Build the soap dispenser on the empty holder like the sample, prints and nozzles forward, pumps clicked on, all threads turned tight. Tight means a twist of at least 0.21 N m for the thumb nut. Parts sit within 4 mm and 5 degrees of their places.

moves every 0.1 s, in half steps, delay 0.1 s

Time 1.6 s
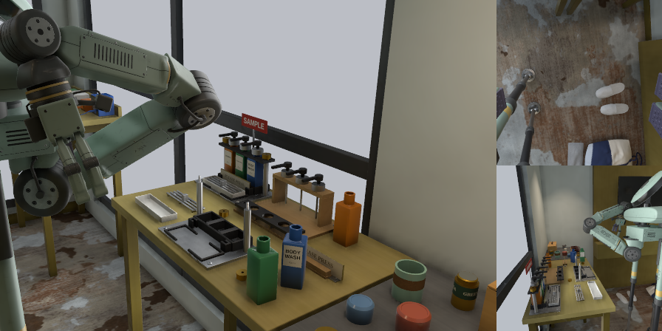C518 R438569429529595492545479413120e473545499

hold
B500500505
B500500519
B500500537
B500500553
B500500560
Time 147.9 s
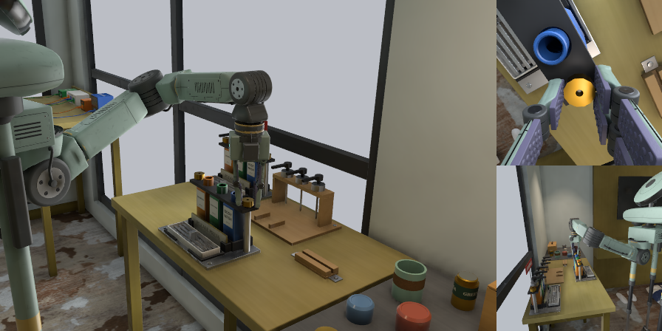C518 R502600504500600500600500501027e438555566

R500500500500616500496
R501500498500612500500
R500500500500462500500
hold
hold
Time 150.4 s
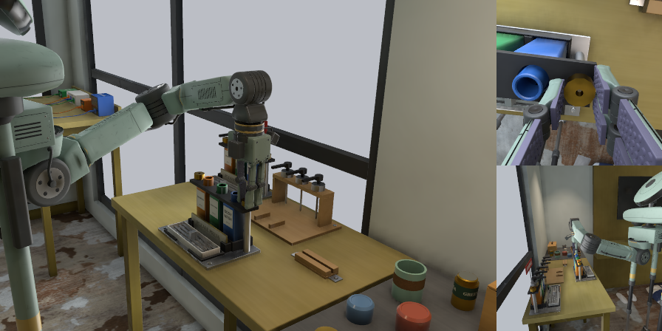C518 R502600504500600500567500426026e441562567

hold
hold
R500500500500508500500
R500500500500516500500
R500500500500520500500
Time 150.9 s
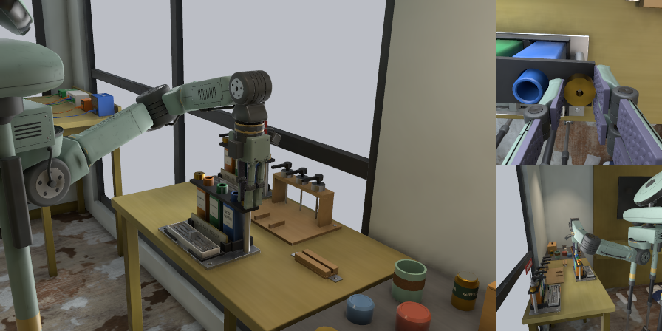C518 R502600504500600500561500421026e442563567

R500500500500518500500e498494499
R500500500500512500500
hold
hold
R500500500500504500510
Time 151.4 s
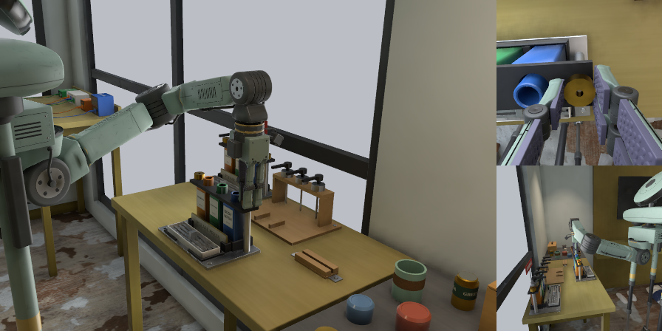C518 R502600504500600500554500416026e442562567

R500500500500502500509
R500500500500502500500
hold
hold
hold
R500484500
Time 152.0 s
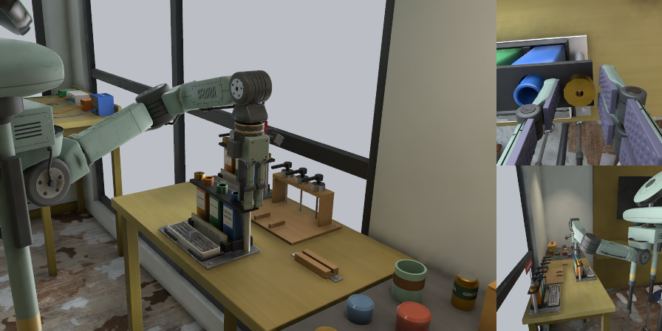C518 R502600504500600500553500415035e442562567

R501470503
R506464519503500497500
R516468540504498495505
R527472567505496491500
R535480587507496487500
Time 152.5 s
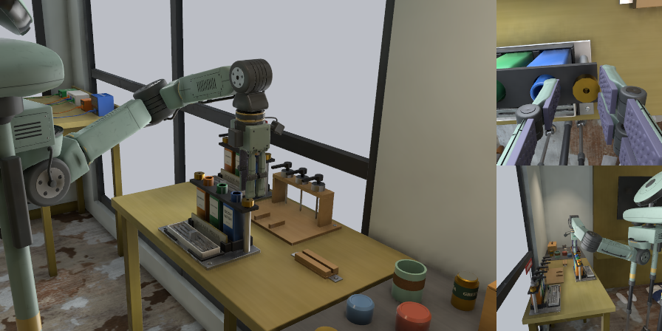C518 R504592509503600502553500415039e439558567

R538488596509498486500
R540492601510498484500
R542494604512496485500
R540494603512496485500
R540494601510496484500e479508518
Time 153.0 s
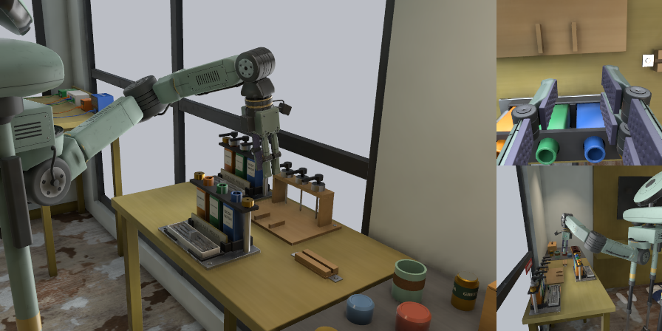C518 R513590533513599509556500417040e432558572

R540494601510496484500e481512517
R540496601510496484500
R540496601510498484500
R537502592509498486500
R533510580508496488500
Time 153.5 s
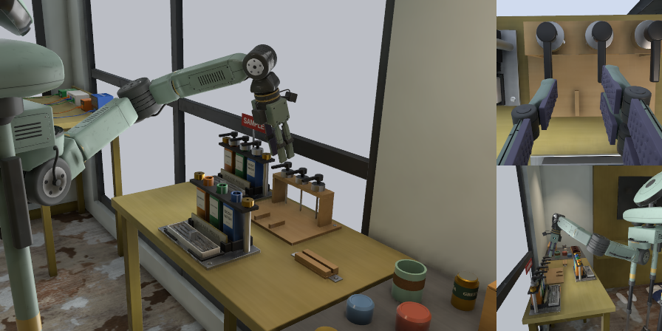C518 R523588560526595518558500419040e427560576

R524518557508498490500
R514522533
R506516513
hold
hold
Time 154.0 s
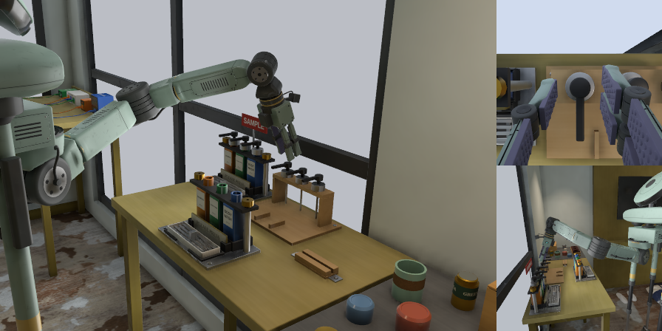C518 R528592573531592523559500419040e425563578

hold
R501512498501498498500
R501524498
R501532498
R499532497
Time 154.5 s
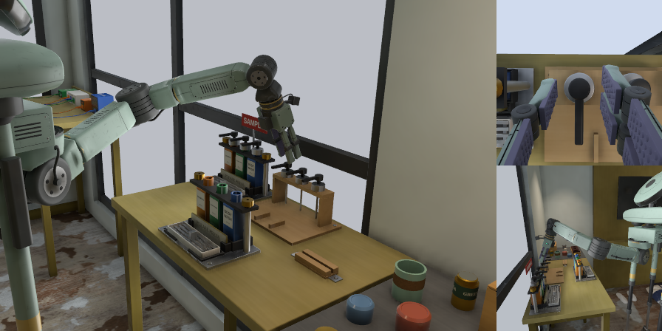C518 R529595573532592524560500420040e425564579

R498530499
R500526500
R500516500
hold
hold
